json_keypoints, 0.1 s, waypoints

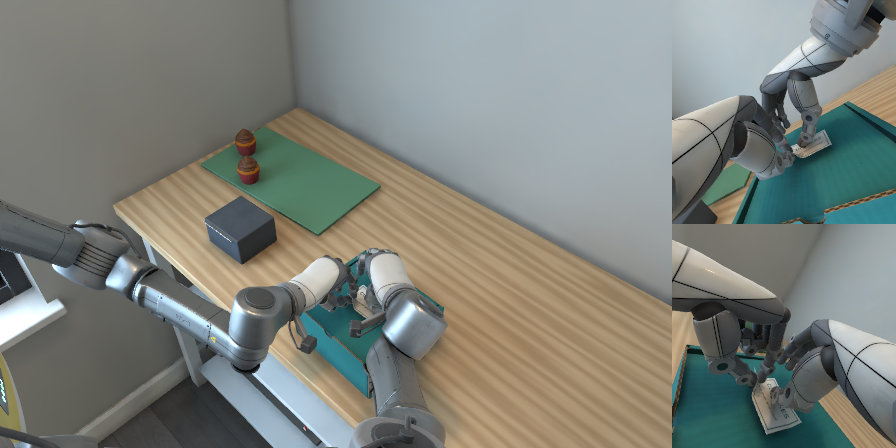R 693 62 125, 9 51 -86, 43 75 50, 35, tips 15 27 133, 25 79 135, 6 78 135, -12 79 131. L 657 65 119, 54 8 -84, -81 -24 -54, 0, tips 17 -42 133, 19 -53 133, 7 -48 68, -11 -47 60. Base. Camera 244 -537 966, 40 62 -67, 82 -57 -3
{"right": {"points": [681.4, 0.6, 227.5, 680.7, 40.9, 111.2, 704.4, 82.5, 138.5], "thumb": [14.8, 27.3, 133.3], "index": [25.0, 78.8, 135.5], "middle": [6.4, 78.4, 135.4], "ring": [-11.7, 79.5, 131.0]}, "left": {"points": [591.9, 55.1, 219.4, 648.7, 62.5, 113.5, 664.8, 67.2, 124.4], "thumb": [17.3, -42.3, 132.6], "index": [19.2, -52.7, 132.9], "middle": [7.0, -48.3, 67.6], "ring": [-11.1, -47.1, 59.9]}, "base": [0.0, 0.0, 0.000]}

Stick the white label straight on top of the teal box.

{"right": {"points": [680.4, 0.7, 225.0, 679.1, 39.0, 107.2, 706.2, 84.9, 137.9], "thumb": [13.8, 20.5, 134.2], "index": [24.9, 77.2, 135.1], "middle": [6.5, 78.3, 134.9], "ring": [-11.7, 79.4, 131.0]}, "left": {"points": [592.4, 54.0, 219.4, 649.2, 61.3, 113.5, 665.3, 66.0, 124.3], "thumb": [18.4, -64.5, 123.3], "index": [22.9, -30.9, 120.0], "middle": [7.0, -48.2, 68.1]}, "base": [0.4, 0.4, 0.000]}
